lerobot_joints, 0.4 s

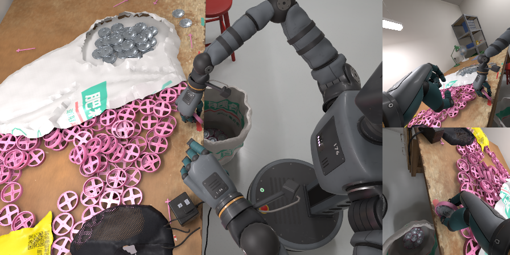R joints -49 142 36 94 130 -43 -17, 479 -174 736, -15 -16 -98, 68 70 -22, 3, tips 15 35 124, 23 53 125, 6 55 125, -9 42 57, -22 41 52. L joints 107 66 -80 114 112 -32 9, 451 66 976, 28 -63 -73, -58 49 -65, 14, tips 17 -26 106, 17 -67 107, 6 -44 74, -10 -40 66, -22 -39 59. Torso joints 471. Camera 431 276 1511, 7 -46 -88, -100 -4 -6
{"right_j1.pos": -48.9, "right_j2.pos": 141.7, "right_j3.pos": 36.3, "right_j4.pos": 93.6, "right_j5.pos": 129.6, "right_j6.pos": -42.8, "right_j7.pos": -16.5, "right_grip.pos": 3, "right_thumb_x.pos": 15.1, "right_thumb_y.pos": 35.3, "right_thumb_z.pos": 123.5, "right_index_x.pos": 22.8, "right_index_y.pos": 52.7, "right_index_z.pos": 124.7, "right_middle_x.pos": 5.7, "right_middle_y.pos": 54.6, "right_middle_z.pos": 124.5, "right_ring_x.pos": -9.2, "right_ring_y.pos": 41.6, "right_ring_z.pos": 56.7, "right_little_x.pos": -22.0, "right_little_y.pos": 40.8, "right_little_z.pos": 52.3, "left_j1.pos": 107.3, "left_j2.pos": 65.7, "left_j3.pos": -79.7, "left_j4.pos": 113.7, "left_j5.pos": 112.1, "left_j6.pos": -31.6, "left_j7.pos": 9.2, "left_grip.pos": 15, "left_thumb_x.pos": 17.1, "left_thumb_y.pos": -26.4, "left_thumb_z.pos": 106.1, "left_index_x.pos": 17.2, "left_index_y.pos": -67.4, "left_index_z.pos": 107.2, "left_middle_x.pos": 6.0, "left_middle_y.pos": -43.7, "left_middle_z.pos": 74.3, "left_ring_x.pos": -10.0, "left_ring_y.pos": -40.2, "left_ring_z.pos": 65.9, "left_little_x.pos": -21.5, "left_little_y.pos": -38.7, "left_little_z.pos": 59.3, "t1.pos": 470.7}

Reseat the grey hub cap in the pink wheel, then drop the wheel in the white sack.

{"right_j1.pos": -48.9, "right_j2.pos": 141.6, "right_j3.pos": 36.3, "right_j4.pos": 93.6, "right_j5.pos": 129.6, "right_j6.pos": -42.7, "right_j7.pos": -16.5, "right_grip.pos": 38, "right_thumb_x.pos": 15.0, "right_thumb_y.pos": 17.1, "right_thumb_z.pos": 124.5, "right_index_x.pos": 23.8, "right_index_y.pos": 73.0, "right_index_z.pos": 125.6, "right_middle_x.pos": 5.7, "right_middle_y.pos": 73.8, "right_middle_z.pos": 125.5, "right_ring_x.pos": -10.2, "right_ring_y.pos": 40.4, "right_ring_z.pos": 63.2, "right_little_x.pos": -21.8, "right_little_y.pos": 39.8, "right_little_z.pos": 55.5, "left_j1.pos": 107.3, "left_j2.pos": 65.7, "left_j3.pos": -79.7, "left_j4.pos": 113.7, "left_j5.pos": 112.1, "left_j6.pos": -31.6, "left_j7.pos": 9.2, "left_grip.pos": 15, "left_thumb_x.pos": 17.1, "left_thumb_y.pos": -26.2, "left_thumb_z.pos": 106.2, "left_index_x.pos": 17.1, "left_index_y.pos": -67.5, "left_index_z.pos": 107.3, "left_middle_x.pos": 6.0, "left_middle_y.pos": -43.8, "left_middle_z.pos": 74.4, "left_ring_x.pos": -10.1, "left_ring_y.pos": -40.3, "left_ring_z.pos": 66.7, "left_little_x.pos": -21.1, "left_little_y.pos": -38.7, "left_little_z.pos": 60.1, "t1.pos": 470.7}
